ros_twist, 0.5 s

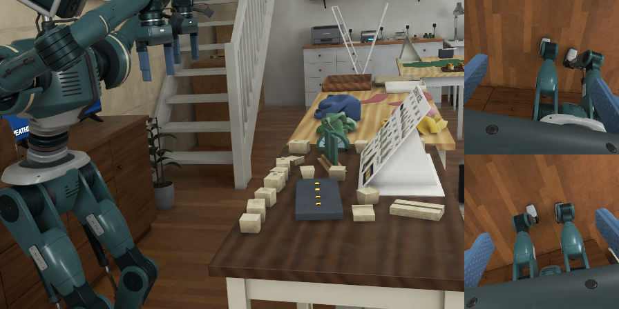R 415 -57 379, 2 0 -100, 0 -100 0, 110. L 345 235 391, 0 0 -100, 0 -100 0, 110. Base. Camera 1137 -1266 522, -39 88 -26, 92 38 -7

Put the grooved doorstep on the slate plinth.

right_twist: {linear: {x: 0.037, y: -0.105, z: -0.108}, angular: {x: 0.00, y: -0.41, z: 0.00}}
right_gripper: {position: 0.110}
left_twist: {linear: {x: 0.000, y: 0.000, z: 0.000}, angular: {x: 0.00, y: 0.00, z: 0.00}}
left_gripper: {position: 0.110}
cmd_vel: {linear: {x: 0.000, y: 0.000}, angular: {z: 0.000}}
